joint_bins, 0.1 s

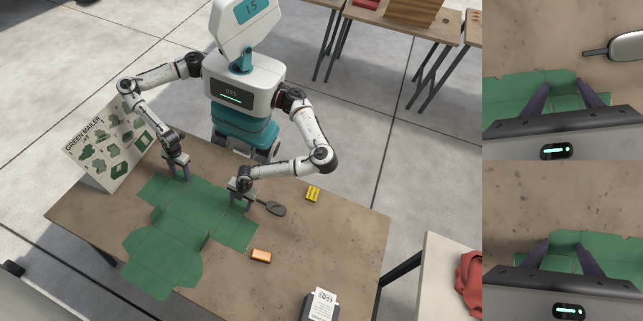R joints 79 41 -103 113 75 -71 75, 384 -142 15, 0 6 -100, 1 100 6, 71. L joints 95 44 -122 115 81 -60 71, 386 187 14, 0 -5 -100, 1 100 -5, 72. Torso joints 361. Base. Camera 981 451 1220, -55 -25 -80, -47 88 4

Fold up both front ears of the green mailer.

129 128 128 129 129 127 128 139 129 128 128 128 129 128 128 139 128 128 128 128
